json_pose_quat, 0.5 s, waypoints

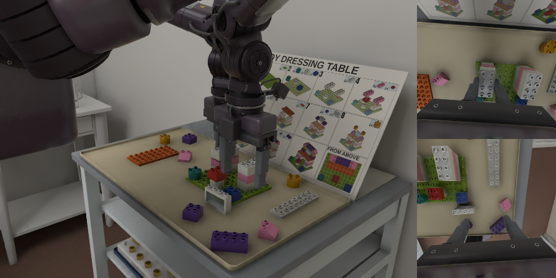R 405 -156 111, 0 0 -100, 4 -100 0, 74. L 529 26 71, 1 0 -100, -3 -100 0, 31. Base. Camera -60 -610 422, 60 72 -35, 77 -64 0
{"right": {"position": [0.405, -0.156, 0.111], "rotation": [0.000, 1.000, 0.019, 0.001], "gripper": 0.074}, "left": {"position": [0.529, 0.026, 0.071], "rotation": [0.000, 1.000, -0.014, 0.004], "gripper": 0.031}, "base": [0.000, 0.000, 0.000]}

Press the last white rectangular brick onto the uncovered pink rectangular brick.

{"left": {"position": [0.528, 0.026, 0.058], "rotation": [0.000, 1.000, -0.014, 0.001], "gripper": 0.000}}
